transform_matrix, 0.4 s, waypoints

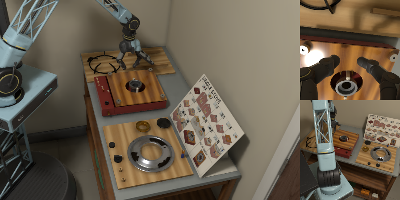R 397 604 134, 4 3 -100, 75 66 5, 36, tips 0 -34 176, 30 122 159, 0 25 178, -30 124 158. Base. Camera 999 -851 1247, -23 72 -65, 93 37 8
matrix: -0.657 0.753 0.038 0.397 0.754 0.656 0.034 0.604 0.001 0.051 -0.999 0.134; gripper: 0.036; thumb: 0.000 -0.034 0.176; index: 0.030 0.122 0.159; middle: 0.000 0.025 0.178; ring: -0.030 0.124 0.158
base: 0.000 0.000 0.000

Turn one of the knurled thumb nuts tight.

matrix: -0.922 0.386 0.012 0.415 0.386 0.922 0.040 0.617 0.005 0.042 -0.999 0.133; gripper: 0.030; thumb: 0.000 -0.029 0.176; index: 0.030 0.125 0.156; middle: 0.000 0.023 0.178; ring: -0.030 0.125 0.157
